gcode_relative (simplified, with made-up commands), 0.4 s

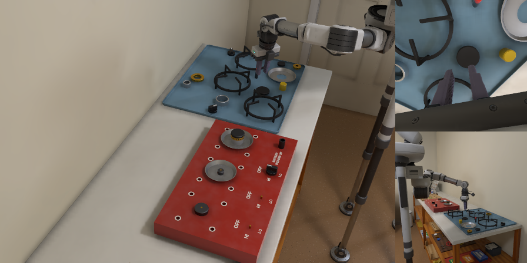R 658 109 117, 4 -3 -100, -67 -75 0, 26. Base. Camera 316 1848 1164, 26 -74 -62, -93 -36 4

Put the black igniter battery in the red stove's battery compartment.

G91 G1 X31.9 Y-82.3 Z-13.4 A1.6 B1.6 C-5.8 S25.7
